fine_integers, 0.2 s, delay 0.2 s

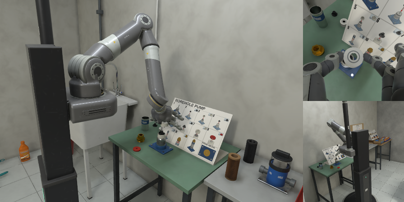R 499 23 188, 53 46 -71, 69 -72 5, 42, tips 0 -34 176, 30 101 174, 0 31 178, -30 94 177. Base. Camera -174 -838 659, 53 79 -30, 84 -55 4
49872,2298,18812,-24967,-10293,-10579,4235,0,-3415,17585,3034,10066,17424,0,3150,17783,-3034,9438,17656,0,0,0

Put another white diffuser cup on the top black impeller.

49546,3928,18126,-24619,-10728,-10543,2767,0,-2566,17384,3034,10029,17444,0,1999,17510,-3034,9425,17665,2,1,0
